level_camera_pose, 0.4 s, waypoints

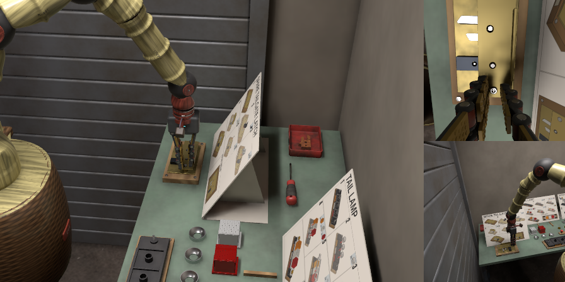R -84 1014 1266, 0 100 0, 100 0 -4, 16. Base. Camera 1078, 0 59 80, 100 0 0
R479753567500600500600500496016 B500500500

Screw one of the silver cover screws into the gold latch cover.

R479754567500600500565500576016
